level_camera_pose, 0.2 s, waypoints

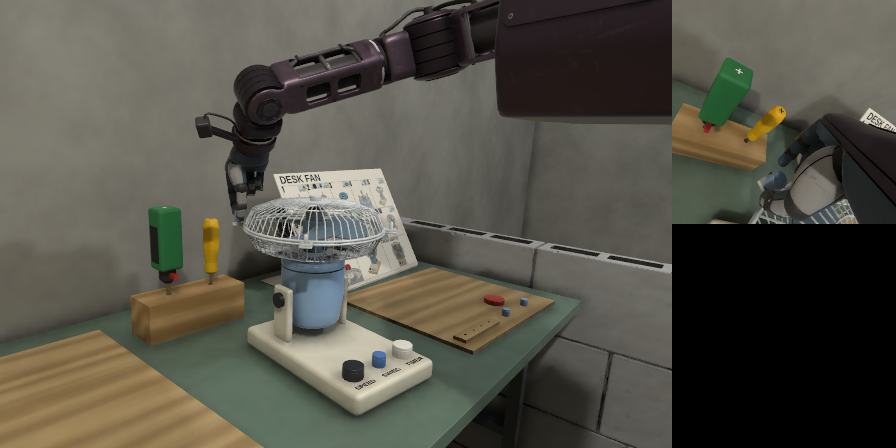R -154 130 732, 0 100 0, -39 0 92, 16, tips 13 19 105, 13 60 105, 5 36 62, -9 34 53, -18 33 48. Base. Camera 363, 1 20 98, 100 -4 0
R462532433500600500461500592016t500500500i500500500m500500500r500500500l500500500 B500500500

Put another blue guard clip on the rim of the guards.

R462528433500600500461500592016i500501500r500500502l500500501
